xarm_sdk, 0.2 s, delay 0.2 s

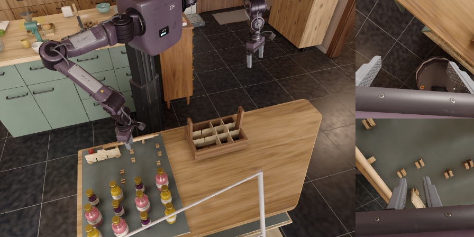R 246 -446 130, 0 0 -100, 51 -86 0, 26. L 473 312 283, 17 0 -99, -3 -100 0, 110. Base. Camera 947 -859 1070, -48 52 -71, 77 64 -5
right.set_servo_cartesian([245.8, -445.6, 129.5, -179.8, -0.2, 31.0])
right.set_gripper_position(203)
left.set_servo_cartesian([473.2, 312.2, 282.9, -179.9, -9.8, -1.9])
left.set_gripper_position(850)
base.move(0.0, 0.0, 0.0)

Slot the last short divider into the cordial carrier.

right.set_servo_cartesian([169.2, -507.4, 124.9, -179.7, 0.0, 45.9])
left.set_servo_cartesian([473.3, 312.5, 282.8, -180.0, -9.8, -1.9])
base.move(0.0, 0.1, 0.0)
